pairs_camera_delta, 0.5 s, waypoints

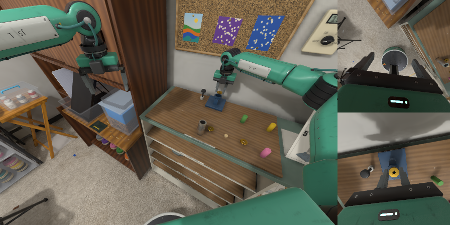R 321 -137 749, 7 66 74, 87 33 -38, 31. L -223 -90 454, 0 74 68, 98 -14 15, 110. Base. Camera 1380, 0 -74 -68

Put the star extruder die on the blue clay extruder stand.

R: position x=-3 y=+9 z=+5 rotation rx=+0.2 ry=+0.2 rz=+0.5 grip=-7 | L: position x=-1 y=+0 z=+0 rotation rx=+0.0 ry=+0.1 rz=-0.1 | base forward=+0 left=+0 turn_left=+0.1
